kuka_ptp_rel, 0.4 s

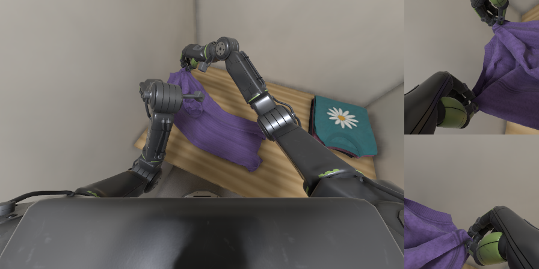R joints 60 3 -37 63 59 -53 -28, 658 69 265, 28 33 -90, 49 76 43, 0, tips 16 46 121, 20 60 126, 4 56 125, -13 52 122, -27 54 109. L joints 26 -3 -29 127 -42 -115 10, 449 169 267, 16 37 -91, -93 -26 -27, 0, tips 18 -51 120, 20 -63 127, 3 -51 123, -13 -50 122, -28 -52 110. Torso joints 475. Base. Head 0 60. Camera 91 0 647, 50 0 -87, 0 -100 0

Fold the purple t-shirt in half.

R: PTP_REL {A1 -1.93, A2 0.68, A3 4.34, A4 1.32, A5 7.26, A6 2.60, A7 -6.34}
R: SET_ring({ring_x 0.0, ring_y -0.9, ring_z 0.0})
L: PTP_REL {A1 2.47, A2 2.61, A3 -5.86, A4 0.89, A5 -2.97, A6 0.33, A7 -6.89}
